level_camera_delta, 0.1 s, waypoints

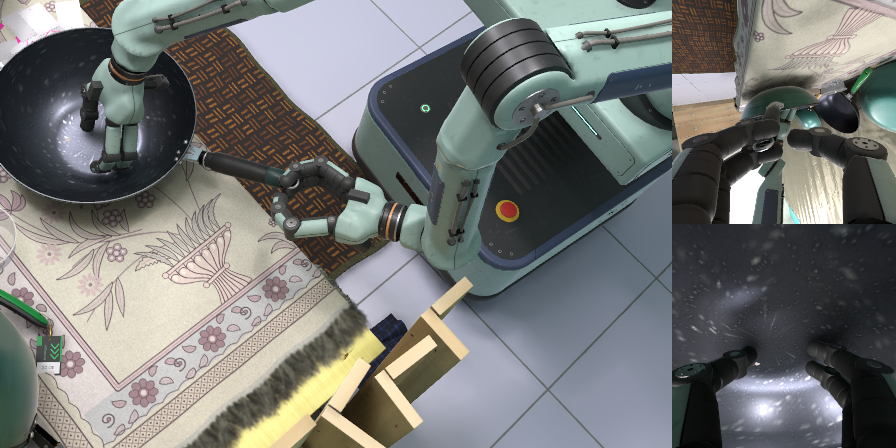R -223 1236 693, -32 92 -22, 45 -5 -89, 64, tips 0 -47 176, 15 38 176, -15 41 178. L 84 1133 572, -90 28 34, -39 -16 -91, 6, tips 0 15 159, 15 -14 160, -15 -13 159. Camera 1263, 14 90 41, 99 -15 0

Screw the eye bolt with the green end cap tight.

R507518499499500498485t500505500i500501501m500500500 L496502502502500499503t500500500i500499501m500494505
